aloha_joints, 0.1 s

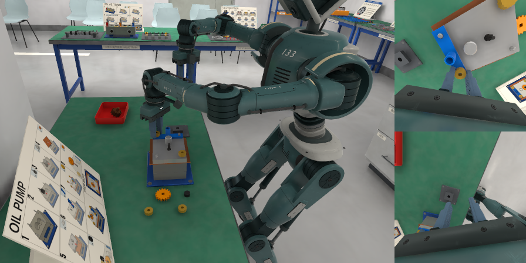R joints 100 65 -92 117 -83 95 -67, 396 -279 223, 0 0 -100, -87 -49 0, 40. L joints 84 5 -91 64 85 -86 -160, 531 -10 118, 1 0 -100, 63 77 0, 25. Torso joints 385. Base. Camera 526 830 638, -15 -84 -52, -99 14 4
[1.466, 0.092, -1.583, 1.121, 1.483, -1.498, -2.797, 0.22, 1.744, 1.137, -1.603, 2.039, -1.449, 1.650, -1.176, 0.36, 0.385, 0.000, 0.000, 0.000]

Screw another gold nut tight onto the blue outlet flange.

[1.466, 0.093, -1.583, 1.123, 1.482, -1.499, -2.824, 0.00, 1.744, 1.137, -1.603, 2.039, -1.449, 1.650, -1.176, 0.36, 0.385, 0.000, 0.000, 0.000]
